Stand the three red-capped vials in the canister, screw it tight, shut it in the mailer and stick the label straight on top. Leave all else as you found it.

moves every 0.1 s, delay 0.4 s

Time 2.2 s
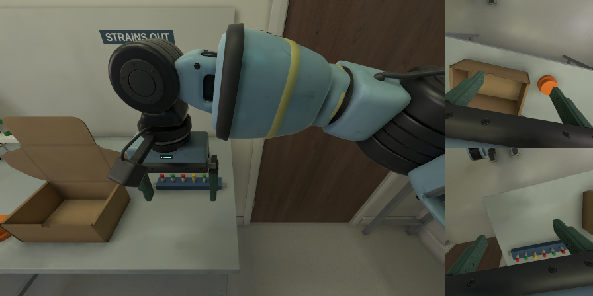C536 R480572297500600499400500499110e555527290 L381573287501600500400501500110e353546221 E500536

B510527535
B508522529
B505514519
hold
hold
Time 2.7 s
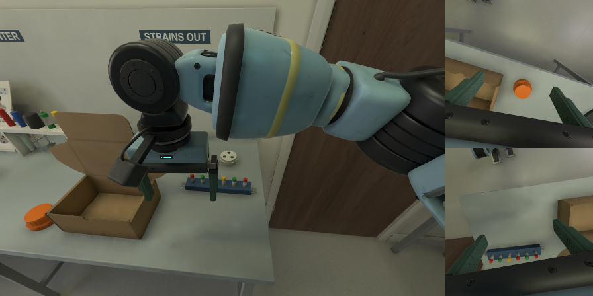C536 R480572297500600499400500499110e556527289 L381573287501600500400501500110e354545221 E500536

hold
hold
hold
hold
hold
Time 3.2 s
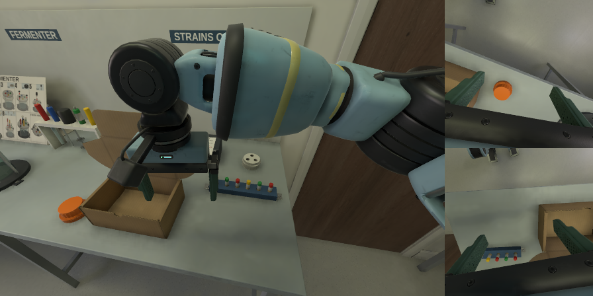C536 R480572297500600499400500499110e556527290 L381573287501600500400501500110e354546221 E500536

R502500501 L501501501500500500497
R509503509501501500500 L502507508500501500500
R518507518503502499500 L504515516500503500494
R528512530504502499500 L507523526500504500500
R534515538505503499496 L508529532500505501494
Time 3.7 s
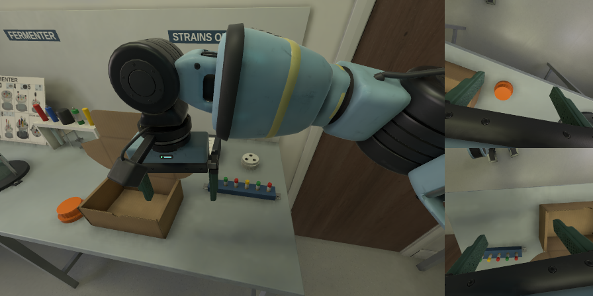C536 R480572297500600499400500499110e556527290 L381573287501600500400501500110e354546221 E500536

R536517544506504499500 L509533537500506501500
R536518546507503499497e527509500 L510534539501507500494
R534520548507503499500e521509500 L510533538501506500500
R532521549506504499500e516510500 L509531535501506500497
R529521551506504500500e511512501 L507526528500505500500
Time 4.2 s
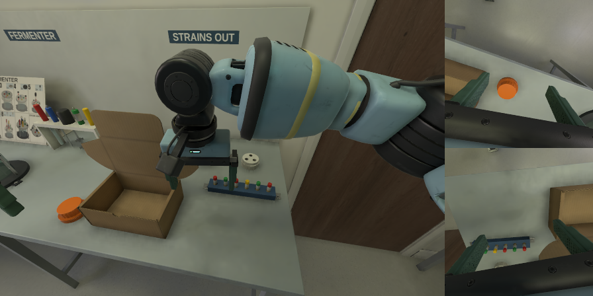C536 R491577309501600505400501503107e565530291 L384582297500600499400500505095e355544229 E500536

R527520551507503500497 L505518521500503500500
R526522551507503499500 L503510511501502500500
R525522551507504499500
R524520549507504500500 L499500500
R524520546507503500500
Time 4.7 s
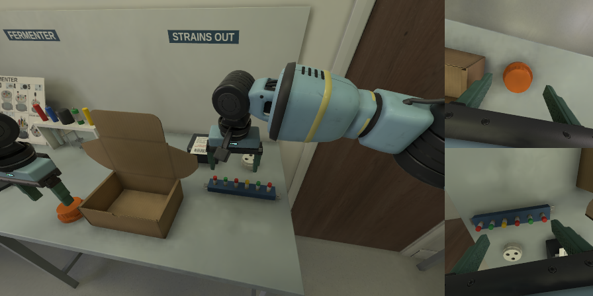C536 R508587335503599516400501510104e575536291 L388599316500600499401500516086e361543245 E500536

R520516538506502500500e492510503
R514511528504502500497e491505502
R506505515
R502501505501500500500
hold
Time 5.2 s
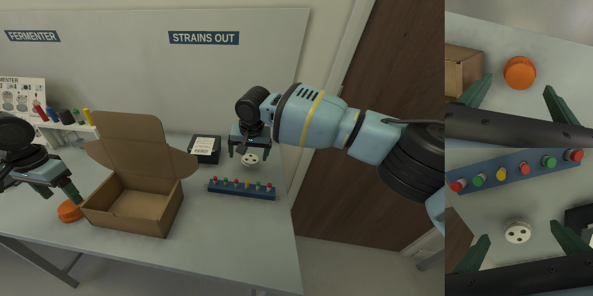C536 R522599361505596527401500516101e574545292 L389602319500600500402500518086e362544248 E500536

hold
hold
hold
hold
R500508503 L499509501500500500496e501498501
